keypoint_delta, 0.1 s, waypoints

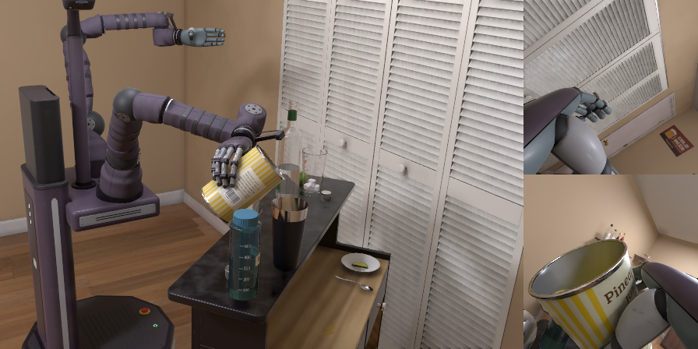R -31 530 1319, 0 81 -59, -32 -55 -77, 101, tips 16 -13 141, 20 102 140, 4 103 141, -13 102 136, -27 96 121. L -203 286 2323, 46 -10 -88, -89 4 -46, 114, tips 15 24 137, 21 -109 141, 4 -109 141, -13 -110 136, -28 -111 118. Camera 742, 2 35 94, 100 -5 0

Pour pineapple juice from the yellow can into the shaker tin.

R510499500490492487501505509t498528504i500477500m501486499r500496500l500500500 L500500500499500500499499500
